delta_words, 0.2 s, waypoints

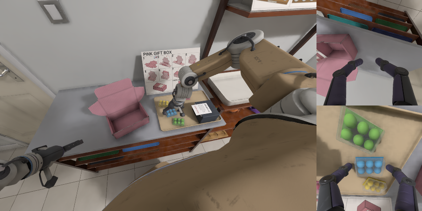R 91 572 397, -11 98 18, -95 -5 -30, 84, tips 0 -50 146, 0 50 147. L -353 452 140, -3 82 57, -89 24 -39, 30, tips 0 23 146, 0 -23 147. Base. Head -32 52. Camera 599, 0 79 62, 100 0 0

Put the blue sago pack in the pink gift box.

R up 1 tipaway 0 close 6t500505500i500495500 L right 0 open 1t500500500i500500500 E500500
